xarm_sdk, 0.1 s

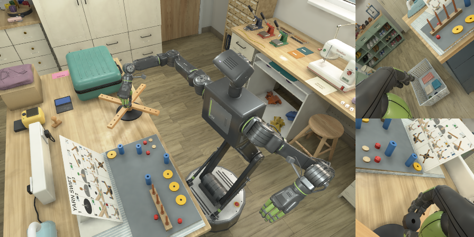R 397 -493 127, 0 0 -100, 77 64 0, 27, tips 15 25 124, 24 67 125, 6 68 125, -10 42 56, -22 41 51. L 200 474 206, 0 1 -100, -98 17 0, 96, tips 15 12 123, 21 -106 124, 4 -106 125, -13 -107 122, -28 -104 102. Base. Camera 752 596 1150, -38 -58 -72, -83 55 0
right.set_servo_cartesian([397.5, -493.0, 127.4, -179.8, -0.1, 130.1])
right.set_gripper_position(238)
right.move_thumb(15.1, 25.5, 124.2)
right.move_index(24.2, 67.1, 125.5)
right.move_middle(5.9, 67.6, 125.2)
right.move_ring(-10.0, 42.4, 55.9)
right.move_little(-21.8, 41.1, 50.9)
left.set_servo_cartesian([199.8, 473.6, 206.1, 179.9, 0.3, -100.0])
left.set_gripper_position(850)
left.move_thumb(15.1, 12.0, 123.1)
left.move_index(21.1, -105.7, 124.2)
left.move_middle(4.0, -106.2, 125.3)
left.move_ring(-12.5, -106.9, 121.5)
left.move_little(-28.1, -104.4, 102.2)
base.move(0.0, 0.0, 0.0)

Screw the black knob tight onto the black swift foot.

right.set_servo_cartesian([385.1, -537.8, 138.0, -179.4, -0.3, 133.8])
right.set_gripper_position(109)
right.move_thumb(16.8, 44.8, 118.5)
right.move_index(22.1, 55.8, 122.5)
right.move_middle(5.4, 57.2, 121.3)
right.move_ring(-10.1, 42.6, 55.7)
right.move_little(-21.1, 40.3, 51.5)
left.set_servo_cartesian([199.6, 473.4, 206.2, 179.9, 0.4, -100.0])
base.move(0.0, 0.1, 0.0)
